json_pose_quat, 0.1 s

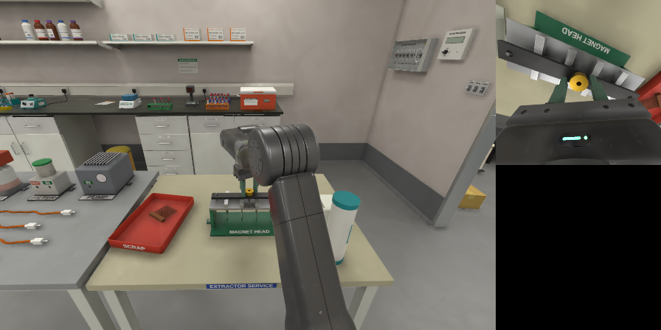R 444 497 153, 0 0 -100, -93 38 0, 43. Camera -98 61 625, 69 56 -46, 63 -77 0
{"arm": {"position": [0.444, 0.497, 0.153], "rotation": [0.001, 0.558, -0.830, 0.000], "gripper": 0.043}}

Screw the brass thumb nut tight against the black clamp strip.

{"arm": {"position": [0.444, 0.498, 0.153], "rotation": [0.002, 0.639, -0.770, 0.000]}}
